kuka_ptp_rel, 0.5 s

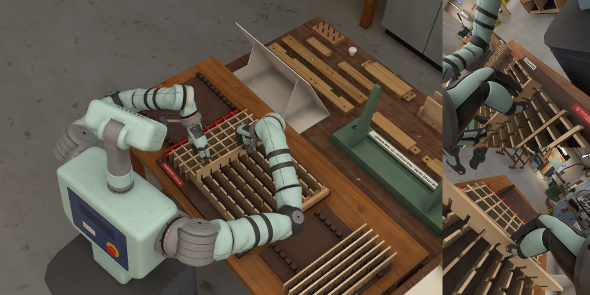R joints 65 36 -40 93 110 -91 6, 503 -31 117, -4 3 -100, 20 98 2, 1, tips 13 32 104, 18 46 105, 3 46 105. L joints 61 39 -36 120 123 -103 12, 362 32 150, 0 0 -100, 21 98 0, 20, tips 12 -23 105, 18 -56 105, 4 -55 106. Torso joints 249. Base. Camera -418 -753 1585, 46 41 -78, 66 -75 0

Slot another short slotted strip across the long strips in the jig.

R: PTP_REL {A1 1.29, A2 -4.79, A3 -1.90, A4 -4.52, A5 -3.27, A6 1.90, A7 -0.92}
R: GRIP(0.2)
L: PTP_REL {A1 -2.49, A2 -0.55, A3 -0.63, A4 -0.03, A5 -2.51, A6 0.64, A7 -1.87}
L: GRIP(20.2)
